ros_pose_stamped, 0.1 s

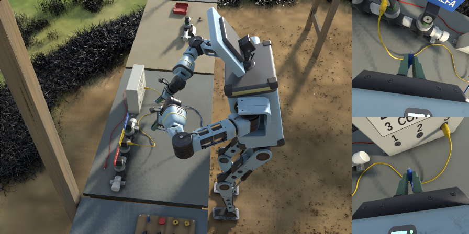R 529 -155 71, 59 -5 -80, -11 -99 -2, 12. L 514 122 130, 50 6 -87, 12 -99 0, 12. Base. Camera 287 1363 1540, 6 -69 -73, -99 -10 1
right_pose: {position: {x: 0.5285, y: -0.1553, z: 0.0705}, orientation: {x: 0.948, y: -0.057, z: 0.313, w: 0.008}}
right_gripper: {position: 0.0124}
left_pose: {position: {x: 0.5145, y: 0.1218, z: 0.1296}, orientation: {x: -0.964, y: -0.058, z: -0.259, w: 0.014}}
left_gripper: {position: 0.0124}
base: {forward: 0.0000, left: 0.0000, turn_left: 0.000}

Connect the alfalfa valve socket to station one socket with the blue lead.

right_pose: {position: {x: 0.5521, y: -0.1414, z: 0.0665}, orientation: {x: 0.949, y: -0.019, z: 0.313, w: -0.004}}
right_gripper: {position: 0.0004}
left_pose: {position: {x: 0.5489, y: 0.1100, z: 0.1286}, orientation: {x: -0.966, y: -0.017, z: -0.259, w: -0.001}}
left_gripper: {position: 0.0000}
base: {forward: -0.0001, left: 0.0000, turn_left: 0.000}
